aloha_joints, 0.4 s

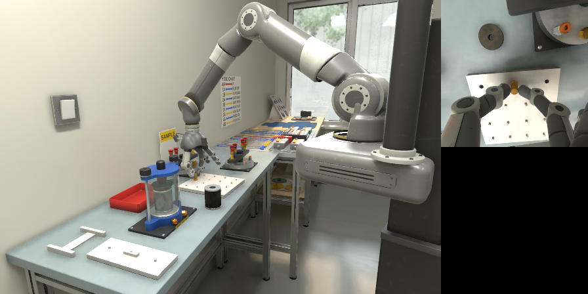R joints -2 49 4 88 -19 50 78, 673 41 900, 0 -3 -100, 14 -99 3, 12, tips 0 -19 176, 30 124 157, 0 17 178, -30 125 156. Torso joints 827. Base. Camera -173 772 1257, 67 -71 -22, -73 -69 -3
[-0.033, 0.853, 0.066, 1.541, -0.340, 0.874, 1.359, 0.08, 0.000, -0.019, 0.176, 0.030, 0.124, 0.157, 0.000, 0.017, 0.178, -0.030, 0.125, 0.156, 0.827, 0.000, 0.000, 0.000]

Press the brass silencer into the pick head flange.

[-0.032, 0.852, 0.066, 1.541, -0.340, 0.874, 1.358, 0.00, 0.000, -0.015, 0.175, 0.030, 0.118, 0.162, 0.000, 0.011, 0.176, -0.030, 0.118, 0.163, 0.827, 0.000, 0.000, 0.000]
